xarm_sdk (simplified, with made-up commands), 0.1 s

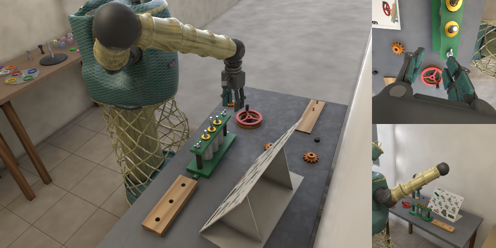R 557 -92 200, 0 1 -100, -96 29 0, 50. Base. Camera 982 -1028 862, -47 65 -59, 85 52 -10
arm.set_servo_cartesian([556.9, -91.6, 199.9, 179.8, 0.2, -106.6])
arm.set_gripper_position(380)
base.move(0.0, 0.0, 0.0)

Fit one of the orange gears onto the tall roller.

arm.set_servo_cartesian([607.4, -87.7, 191.4, 180.1, 0.0, -109.1])
arm.set_gripper_position(401)
